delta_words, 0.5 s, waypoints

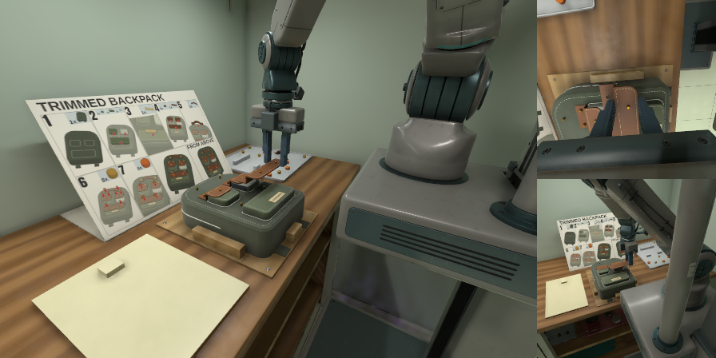R 21 188 544, 0 100 1, 87 1 -49, 32. Base. Camera 324, 1 40 92, 100 -3 0

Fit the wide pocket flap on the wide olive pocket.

R left 6 down 16 near 54 tipaway 0 close 10
